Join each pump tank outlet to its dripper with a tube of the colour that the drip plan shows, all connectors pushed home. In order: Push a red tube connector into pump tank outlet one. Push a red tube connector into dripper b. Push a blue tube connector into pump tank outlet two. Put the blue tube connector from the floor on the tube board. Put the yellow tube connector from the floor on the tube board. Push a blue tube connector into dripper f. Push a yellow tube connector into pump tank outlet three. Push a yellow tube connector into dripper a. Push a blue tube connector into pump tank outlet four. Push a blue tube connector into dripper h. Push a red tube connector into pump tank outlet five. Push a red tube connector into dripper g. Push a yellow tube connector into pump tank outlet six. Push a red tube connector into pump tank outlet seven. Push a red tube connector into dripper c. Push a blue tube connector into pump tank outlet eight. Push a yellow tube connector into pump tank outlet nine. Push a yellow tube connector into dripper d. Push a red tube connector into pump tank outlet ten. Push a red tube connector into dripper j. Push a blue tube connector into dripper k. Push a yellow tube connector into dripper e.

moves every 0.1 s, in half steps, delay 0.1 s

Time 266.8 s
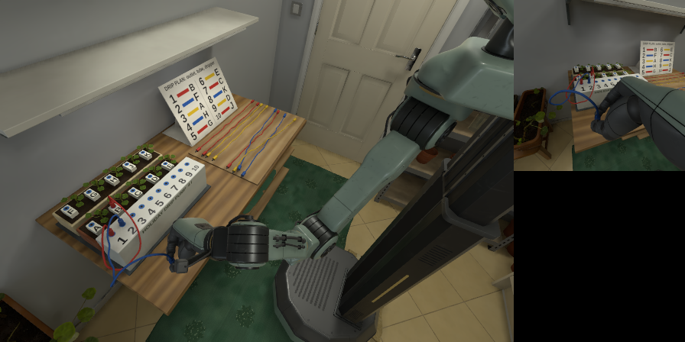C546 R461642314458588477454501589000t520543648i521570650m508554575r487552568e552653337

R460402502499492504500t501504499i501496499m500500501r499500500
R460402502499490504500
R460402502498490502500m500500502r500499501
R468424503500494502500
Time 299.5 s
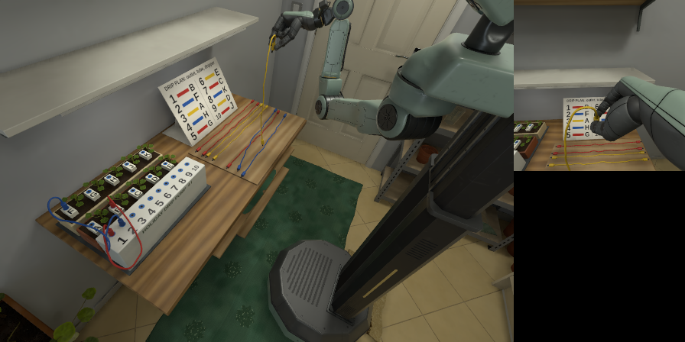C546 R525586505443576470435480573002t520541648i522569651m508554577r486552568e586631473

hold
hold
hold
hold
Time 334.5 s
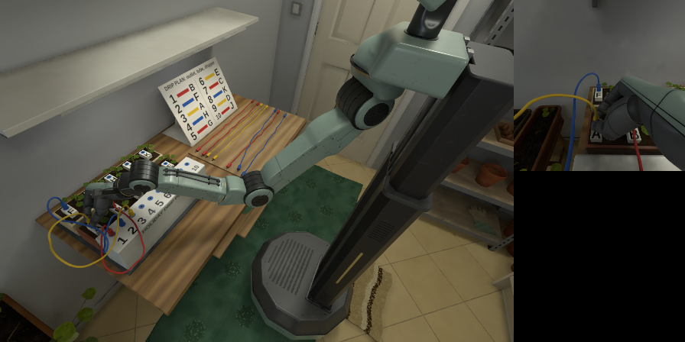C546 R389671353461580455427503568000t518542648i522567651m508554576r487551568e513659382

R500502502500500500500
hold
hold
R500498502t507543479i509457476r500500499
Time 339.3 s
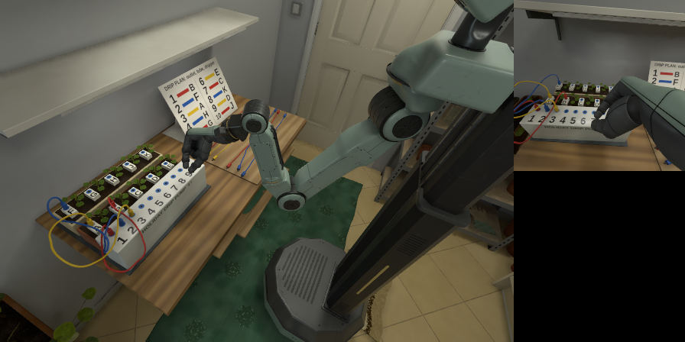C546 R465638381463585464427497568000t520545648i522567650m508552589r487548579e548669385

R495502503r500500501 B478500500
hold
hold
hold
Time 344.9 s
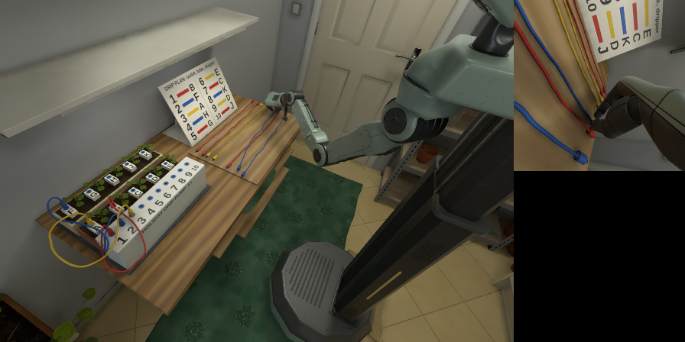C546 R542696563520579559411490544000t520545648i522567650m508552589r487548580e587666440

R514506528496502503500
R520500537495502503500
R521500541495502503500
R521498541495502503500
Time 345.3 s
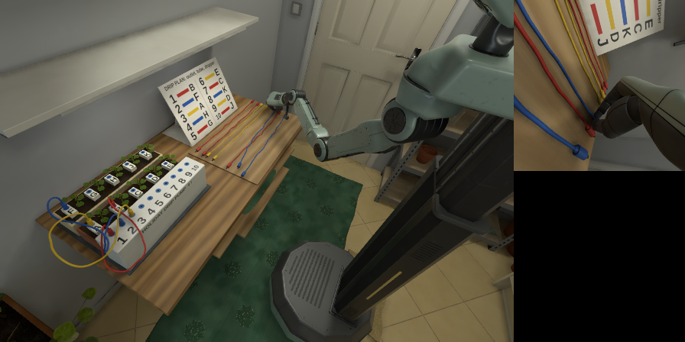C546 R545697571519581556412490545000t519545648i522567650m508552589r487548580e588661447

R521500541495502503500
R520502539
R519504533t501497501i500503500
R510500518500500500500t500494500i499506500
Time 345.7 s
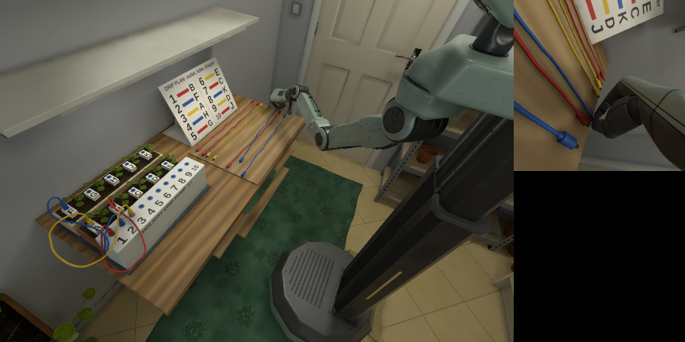C546 R550698579518583553412490546000t520544649i522568650m508552589r487548580e589654454

R503498505t500491500i499509500
Rt500490500i499510500
Rt500493500
hold
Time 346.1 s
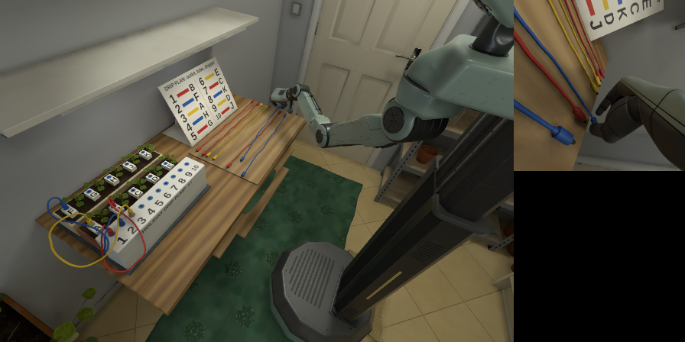C546 R550698580519583553412490547013t519534649i521579650m508552589r487548580e589653455

hold
hold
R500498500
R501494504
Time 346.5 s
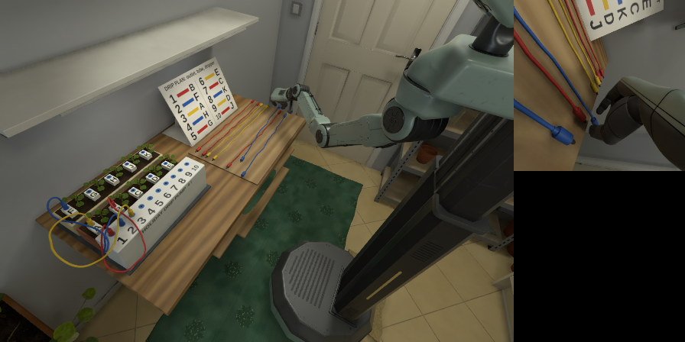C546 R550698580519582553412490547014t519533648i521580650m508552589r487548580e589653455

R503490505
R503492504
hold
hold
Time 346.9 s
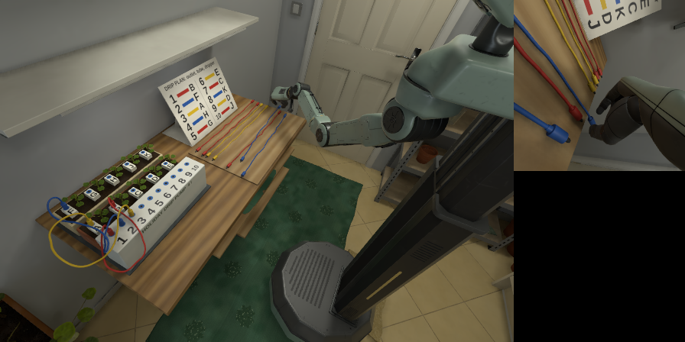C546 R551696580519582553412490547014t519533648i521580650m508552589r487548580e589653456

hold
hold
R498506500510502490500
R498512500519502482500
R496514499522502479500
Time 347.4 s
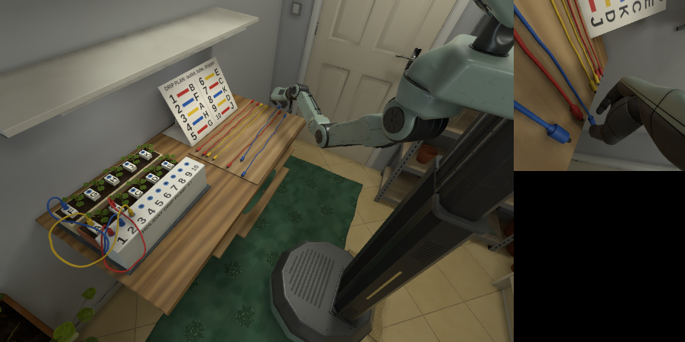C546 R551697581525577559412493547014t519533649i521580650m508552589r487548580e588655453

R496512499524502477500
R498514498524504477500
R496512499520504479500
R498508498512502487500
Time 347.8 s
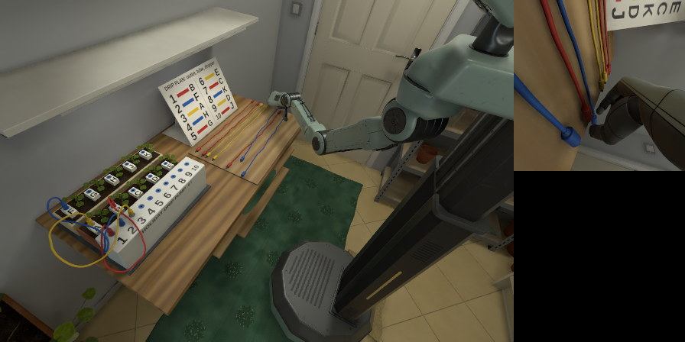C546 R551700581538561569412500548014t519533649i521580650m508552589r487548580e585659448

R498502498
hold
hold
R502474502
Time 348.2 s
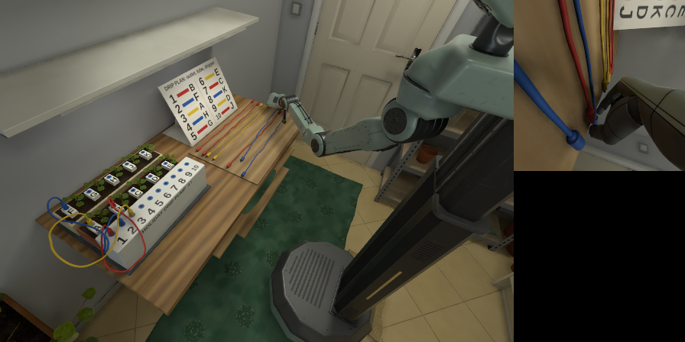C546 R550700581539559570412500548014t519533649i521580650m508552589r487548580e584659448

R503450505
R504438507
R503440505500500500500
R501440506
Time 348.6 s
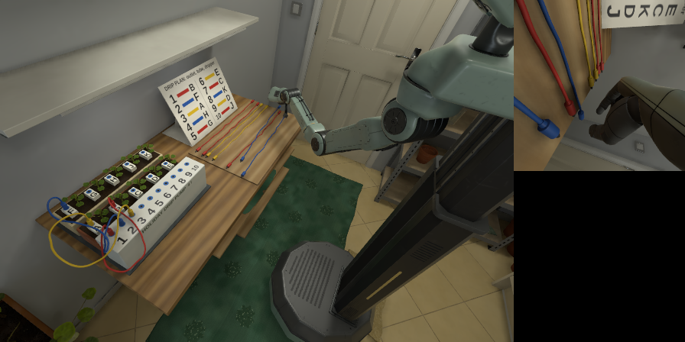C546 R551688582539559571412500548014t519533649i521580650m508552589r487548580e585658449

R501444506
R501466504
hold
R500500500
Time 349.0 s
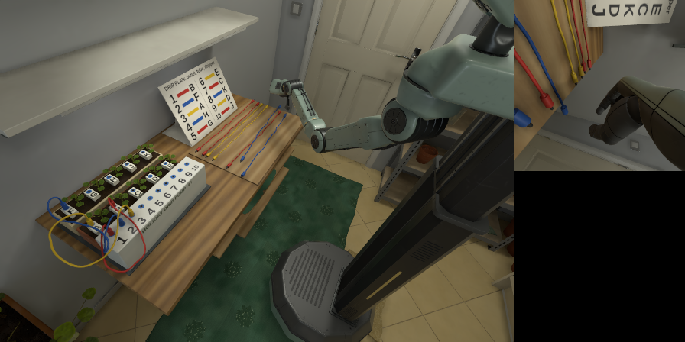C546 R552680583539559570412500548014t519533649i521580650m508552589r487548580e584656451

hold
R500504498
R499522496
R499544496500498500500
R497556496
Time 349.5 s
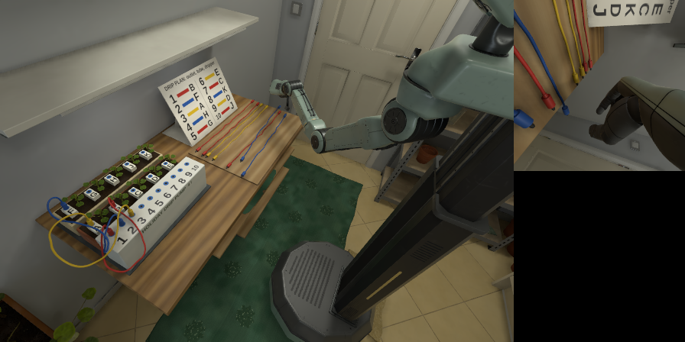C546 R551683583539559570412500548014t519533649i521580650m508552589r487548580e585657450

R497556495
R497554495502498500500
R499548494
R499530496
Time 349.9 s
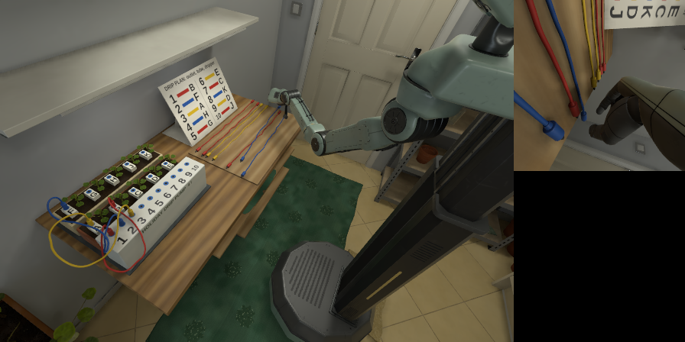C546 R551696582538559571412500547014t519533649i521580650m508552589r487548580e585659448

hold
hold
hold
R502512500t500502500i500499500
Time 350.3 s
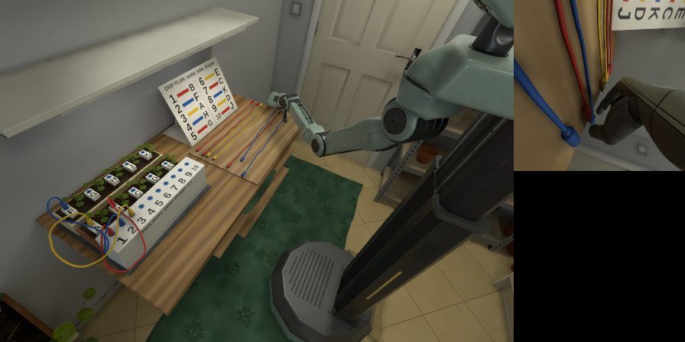C546 R551698582538559572412500547014t519533649i521580650m508552589r487548580e585659448

R502522500t500503500i500498500r500500499
Rt500507499i500495499m500500498r500500497
R500504500t500502500i500498500m499500500r500500499
Rt500503500i500497500r500500501
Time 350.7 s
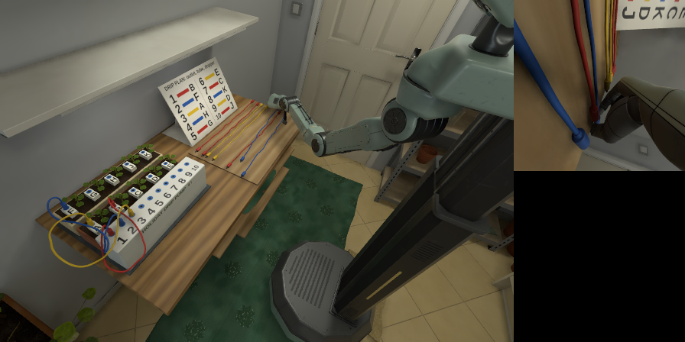C546 R551701582538559572412500547008t520538648i521576650m508552588r487548578e585659448

Rt500502501i500497501
Rt500503500i500496500m500500501
Rt500504500i501495500
Rt500505500i501494500
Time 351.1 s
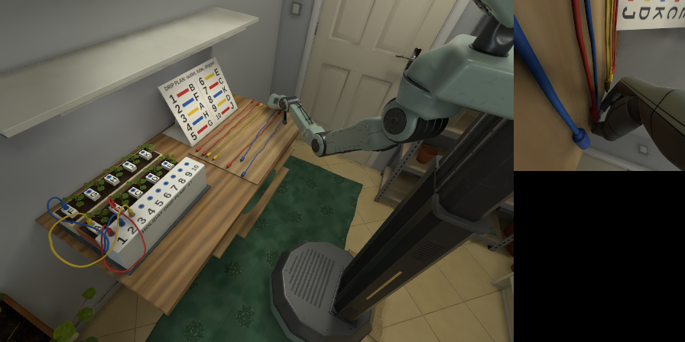C546 R551701582538559572412500547003t520540649i521573650m508552589r487548580e585659448

hold
Rt500501499i500498499
Rt500505498i500494498m500500498r500500498
Rt501507497i501493497m500500496r500500496
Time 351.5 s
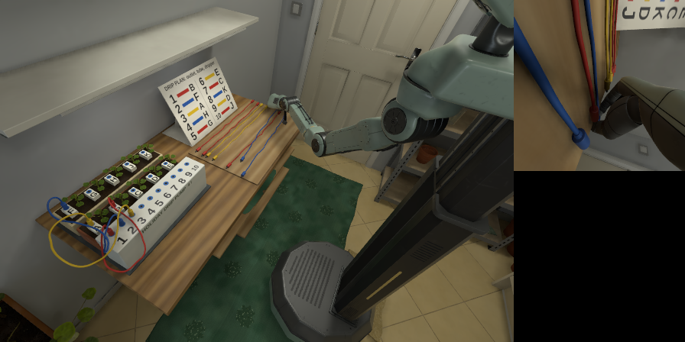C546 R551701582538559571412500547001t520541649i521571650m508552589r487548579e585659448

hold
Rt501505499i501495499m500500496r500500496
Rt500504499i500497499m500500496r500500497
Rm500500496r500501497
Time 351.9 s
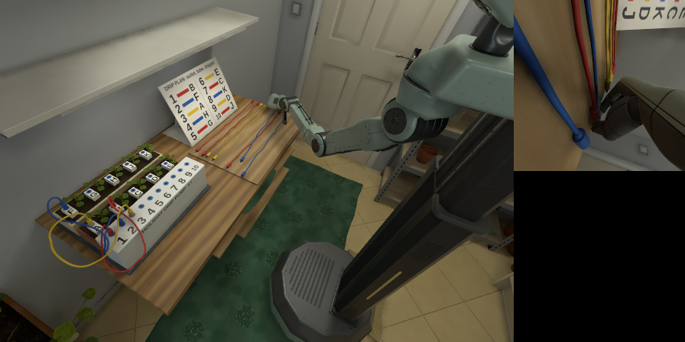C546 R551701582538559572412500547001t520542648i521571650m508552584r487549574e585659448

Rt500504499
R500494500t501505499i501495499
R500472498495500503500t501506499i501494499m500500499r500501499
R499448496489502508500m500501498r500501498
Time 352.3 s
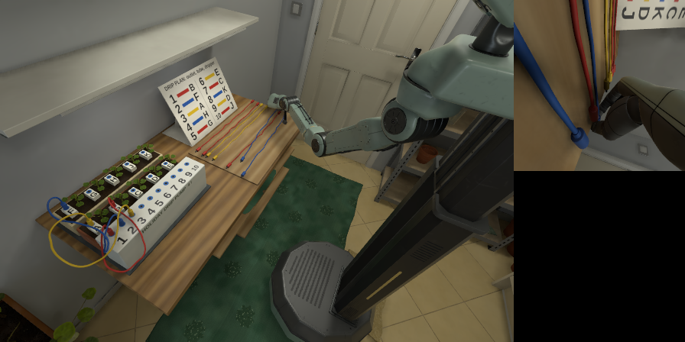C546 R551699581538560571412500547001t520542648i522571650m508552581r487550572e585659448

R495428487482506514500t500507498i501493498m500501497r500501498
R490416473477506519500t500508498i501491497m500501497r500501497
R485410466474506520500t501509497i502490496m500500497
R486410462472508520500t501511497i501489496r500501498
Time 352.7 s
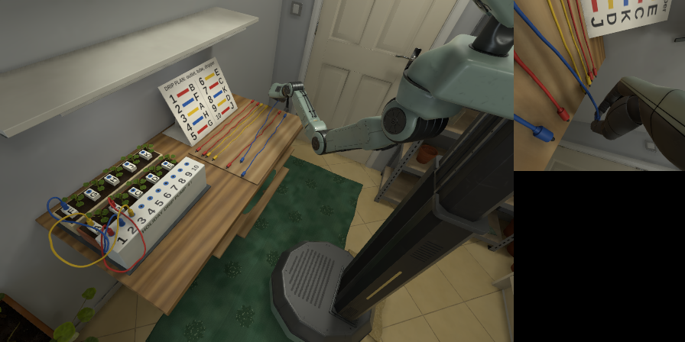C546 R549682576531575559414496550001t519542649i522570650m508554578r487551569e585657450

R485410460470508523500t502512496i502488496m500500498
R485410460470508523500t502514496i502487496
R485410456470508521500
R482410453470506521500
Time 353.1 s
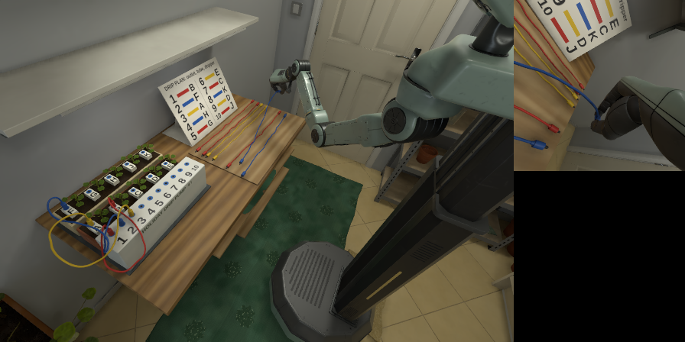C546 R545663565520590540418494556000t520543648i522570650m508554576r487552568e584651456

R481412451472506520500
R481414449474508520500
R480418445473506518500
R477418441475506518500
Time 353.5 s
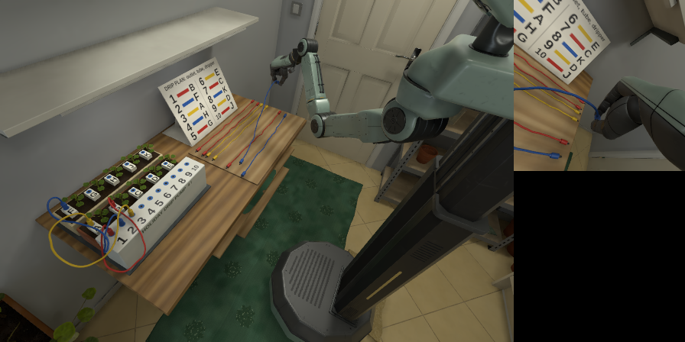C546 R540645553507598521421493561000t520543648i522570650m508554576r487552568e582643462

R477420439477506517500
R477424437477506517500
R477424437477506515500
R476426436479504517500
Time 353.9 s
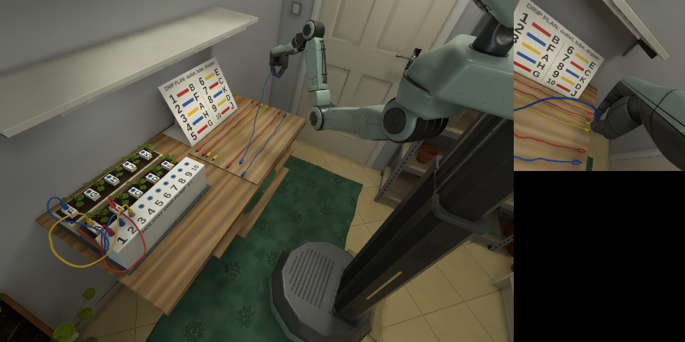C546 R534627538496600505425494566000t520543648i522570650m508554576r487552568e580637466

R479430437483504524500
R481432441488502529500
R482432443489502533500
R482434443485500534500
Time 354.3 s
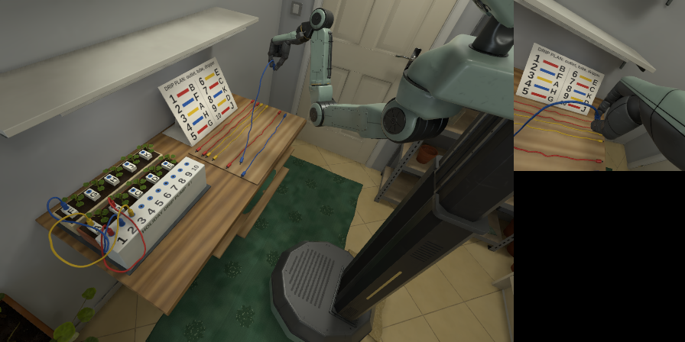C546 R529612524475597496428484568000t520543648i522570650m508554576r487552568e581636467

R481434441480498533500
R479430439478498531500
R477428437476498530500
R476428436475498526500
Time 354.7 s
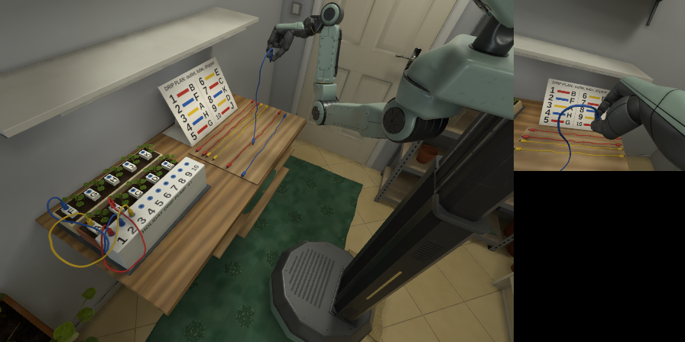C546 R523597510454587482432478570000t520543648i522570650m508554576r487552568e583634469

R476428436474496524500
R477432441475496519500
R486460464484498512500
R496486489t502511497i502488496r499500499
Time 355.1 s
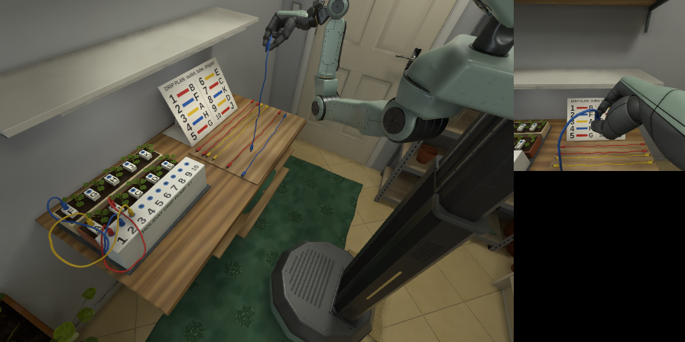C546 R518583498444576469434480572000t520543648i522570650m508554576r487552568e581630471

Rt501509497i501490497
Rt501505498i501494498
R500500500498500500500r500500501
Rm500500501
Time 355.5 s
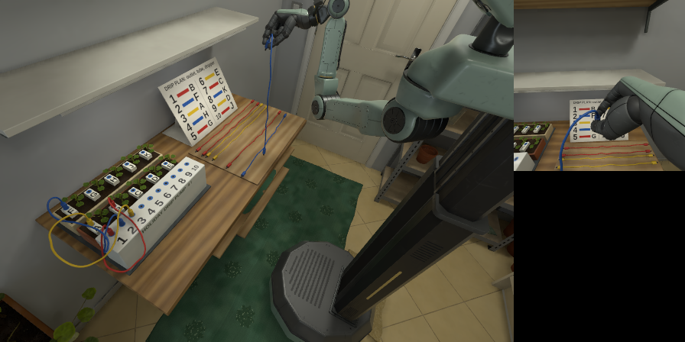C546 R518583498443576468434481572001t519542648i522570650m508554576r486552567e581630471

Rr501499501
hold
hold
hold
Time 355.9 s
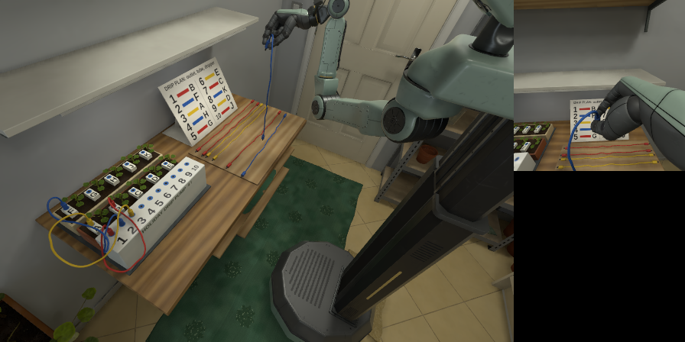C546 R518583498443576468434481572001t519542648i522570650m508554577r487551568e581630471

hold
hold
hold
hold
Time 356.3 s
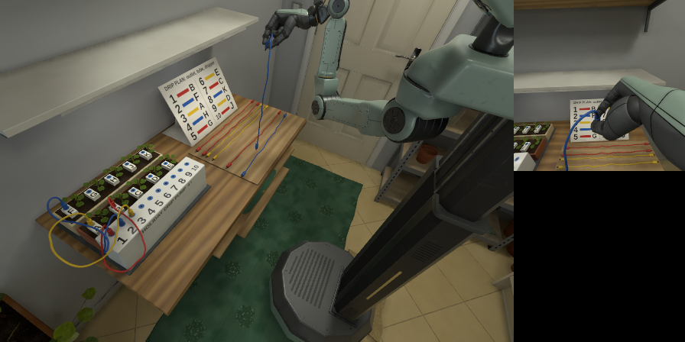C546 R518583498443576468434481572001t519542648i522570650m508554577r487551568e581630471

hold
hold
hold
hold
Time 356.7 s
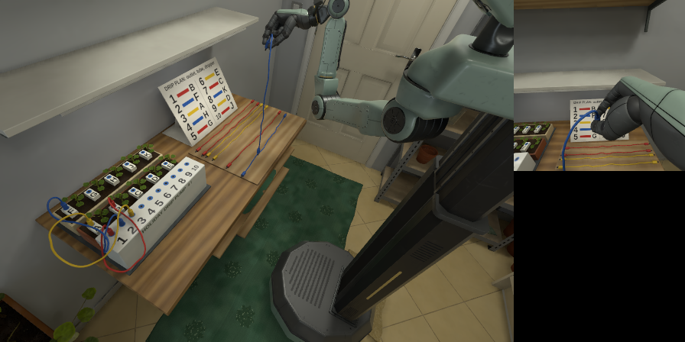C546 R518583498443576468434481572001t519542648i522570650m508554577r487551568e581630471

hold
hold
R489482468501498506500
R479468431501498512500
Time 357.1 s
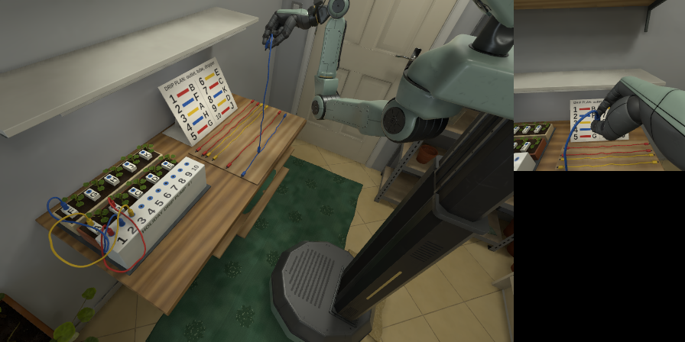C546 R517582495442575468434479572001t519542648i522570650m508554577r487551568e581630470

R473472410501496512500t502507499i500495499m500500501
R469482402498494511500r500500501
R467492401496492511500t502508498i501493498
R467498401496492511500t502509497i502491497m500500499r500501499
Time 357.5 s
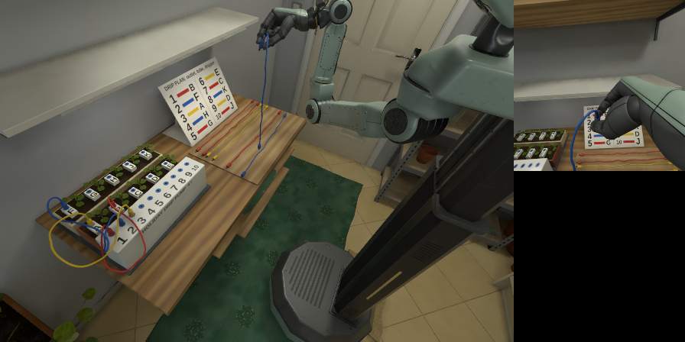C546 R510577474436569465433474570001t520542649i521571650m508554578r487551569e573634466

R466500399494490509500t502510497i502489496
R468502396493488508500t502511496i502488496
R470500398493488508500t502513496i501488496m500500499
R470500398491486508500t502511497i501489497
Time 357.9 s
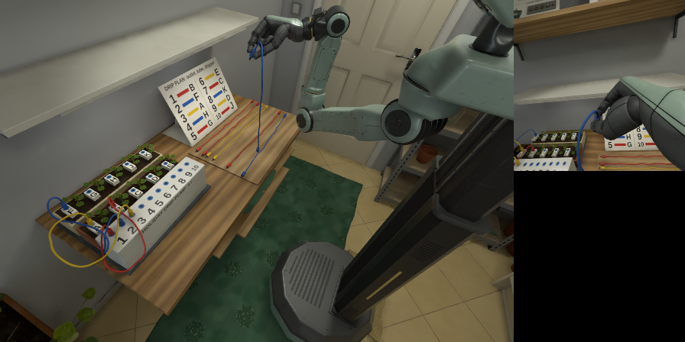C546 R503577451435563458430472566000t520542648i522570650m508554576r487552568e564638457

R474500397489486506500t502513496i502488496
R478502396491486506500t502511497i502489497
R482502395491482506500t502513496i502488496
R486500395491480504500t502511496i501489496
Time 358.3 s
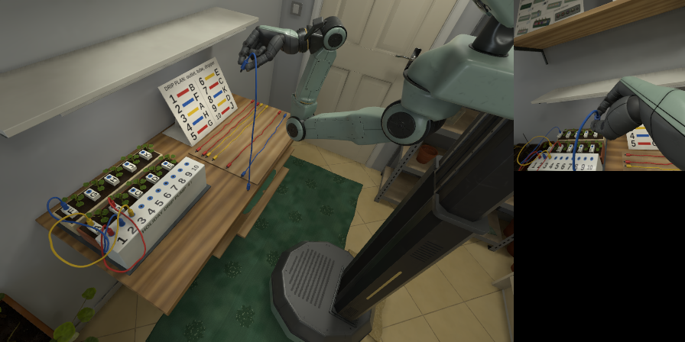C546 R498577427437556446425472559000t520542648i522570650m508554576r487552568e554642448

R491500398488478501500t502513496i502488495
R493500399483474495500i502487496
R495500397482470494500t502514496
R499502396484468491500
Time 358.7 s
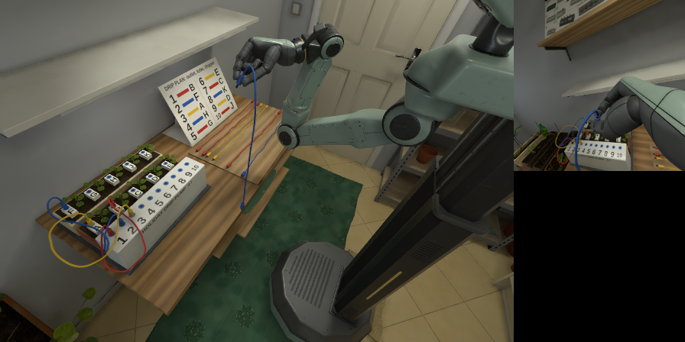C546 R497577403450550430414480547000t520543648i522570650m508554576r487552568e545643438

R503502397484470491500i502487495
R505500397486470491500
R507500396485470489500
R507502396487472488500
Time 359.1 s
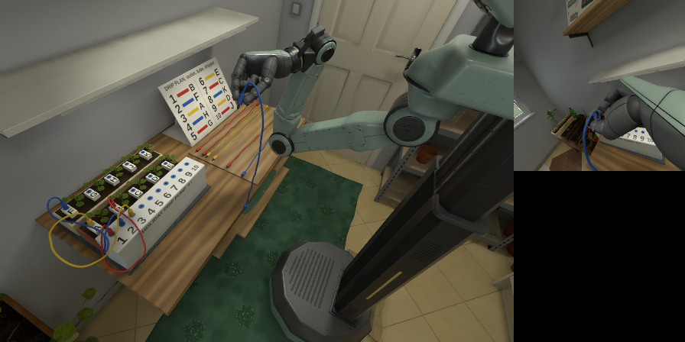C546 R498577379472544415404491527000t520543648i522570650m508554576r487552568e537644426

R505518399489476488500
R505538409491478488500
R504568440495484487500
R500592471501492485500
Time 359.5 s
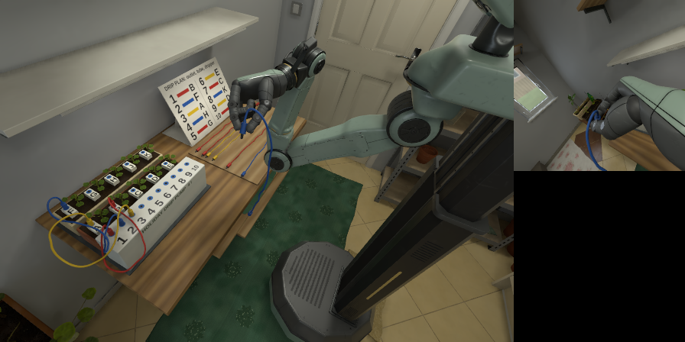C546 R500586359490541409401502512000t520543648i522570650m508554576r487552568e536652410

R500604492503496485500
R500608500505500487500
R500608500509504486500
R498606498511508485500
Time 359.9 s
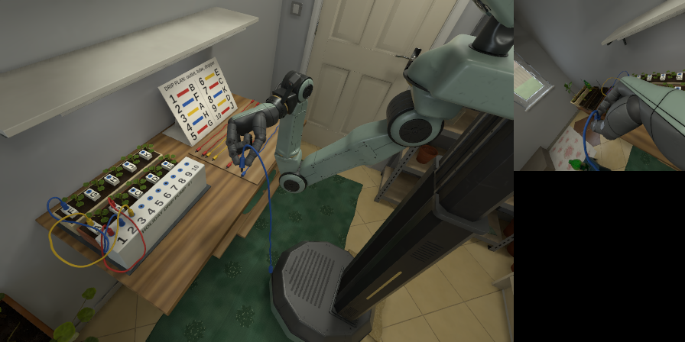C546 R500610358495545411401513511000t520543648i522570650m508554576r487552568e553667402

R487602499516514488500
R479596496520518490500
R470578494523524493500
R462556494526528497500
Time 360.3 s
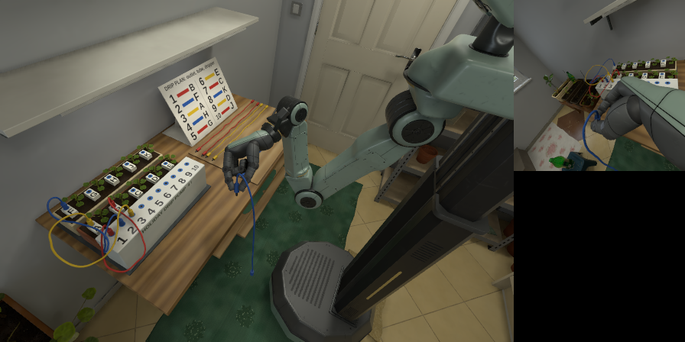C546 R496631358488557419405518526000t520543648i522570650m508554576r487552568e565676392

R462534494529528500500
R466522495529528502500
R470512494528528504500
R474506493528528504500
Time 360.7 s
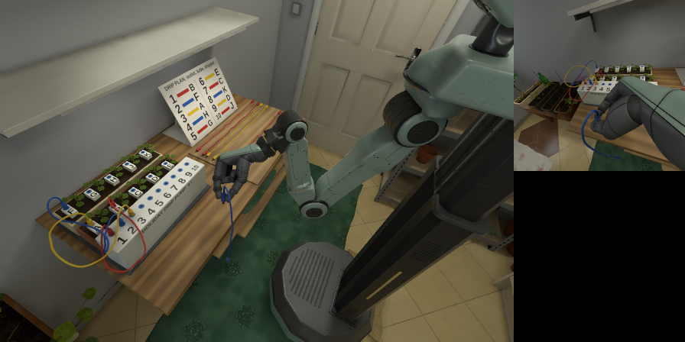C546 R487638357473572436413510548000t520543648i522570650m508554576r487552568e565676383

R474504493525530503500
R470504492520534500500
R455506491518532496500
R437510491519528492500
